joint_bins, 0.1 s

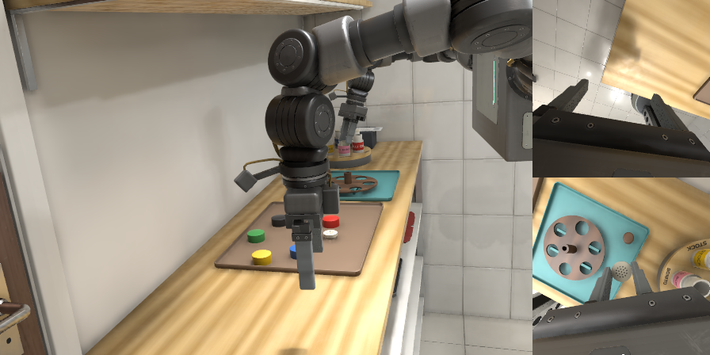R joints 104 80 -107 99 -67 7 78, 481 -540 133, 29 19 -94, 53 -85 0, 34. L joints 130 59 -143 93 -73 19 117, 480 540 182, 0 0 -100, 0 -100 0, 110. Torso joints 765. Base. Camera 382 1220 504, 21 -94 -27, -98 -19 -10

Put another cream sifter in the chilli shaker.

129 131 130 115 123 131 116 0 128 128 128 128 128 128 128 255 128 128 128 128
